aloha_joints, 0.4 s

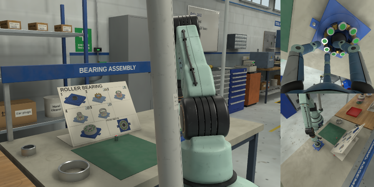R joints 45 36 96 6 44 42, 363 -374 928, -1 0 -100, -2 -100 0, 38, tips 0 -28 146, 22 13 146, -23 14 146. Torso joints 294. Base. Camera -396 603 1327, 71 -68 -17, -69 -72 1
[0.781, 0.621, 1.676, 0.109, 0.775, 0.731, 0.27, 0.000, -0.028, 0.146, 0.022, 0.013, 0.146, -0.023, 0.014, 0.146, 0.294, 0.000, 0.000, 0.000]

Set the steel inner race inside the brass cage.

[0.786, 0.604, 1.685, 0.121, 0.775, 0.710, 0.24, 0.000, -0.026, 0.147, 0.021, 0.012, 0.147, -0.019, 0.011, 0.147, 0.294, 0.000, 0.000, 0.000]
